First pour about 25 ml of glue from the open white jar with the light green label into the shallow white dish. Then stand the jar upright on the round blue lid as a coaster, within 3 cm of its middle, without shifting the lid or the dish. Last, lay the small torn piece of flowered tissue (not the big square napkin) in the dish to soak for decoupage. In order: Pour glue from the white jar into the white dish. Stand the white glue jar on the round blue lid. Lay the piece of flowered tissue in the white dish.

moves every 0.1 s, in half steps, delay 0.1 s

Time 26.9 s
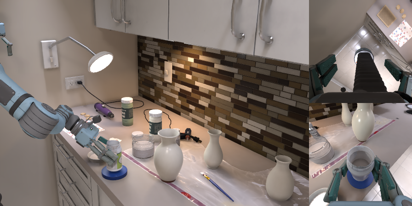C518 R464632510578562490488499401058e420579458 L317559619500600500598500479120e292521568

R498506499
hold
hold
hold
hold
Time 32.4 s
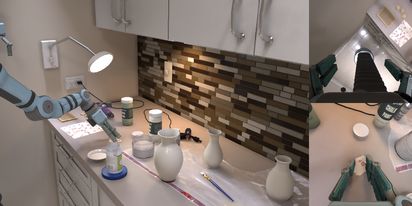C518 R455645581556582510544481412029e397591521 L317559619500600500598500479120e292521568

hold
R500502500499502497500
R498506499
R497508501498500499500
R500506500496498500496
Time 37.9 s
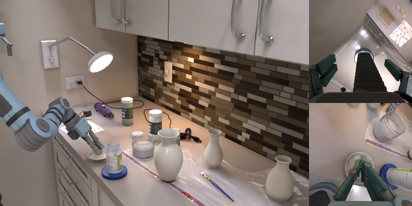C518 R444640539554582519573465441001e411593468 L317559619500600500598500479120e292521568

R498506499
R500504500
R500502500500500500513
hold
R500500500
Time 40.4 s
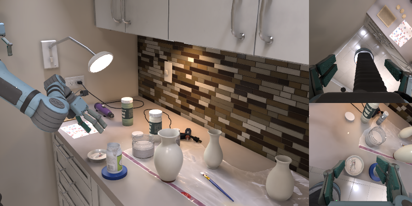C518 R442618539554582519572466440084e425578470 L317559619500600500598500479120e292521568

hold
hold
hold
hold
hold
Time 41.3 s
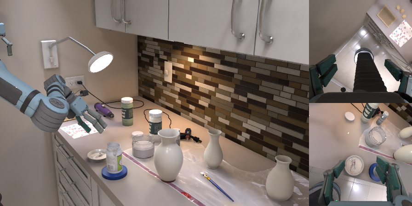C518 R442618539554582519572466440084e425578470 L317559619500600500598500479120e292521568

done
